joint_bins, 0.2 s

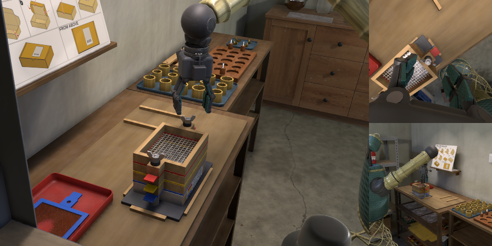R joints 128 21 61 105 -58 -70 125, 664 38 208, 0 0 -100, -82 -57 0, 70. Torso joints 547. Base. Camera 357 951 675, 30 -83 -48, -93 -37 6

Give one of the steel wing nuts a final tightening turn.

138 131 134 133 136 121 130 160 127 128 128 128
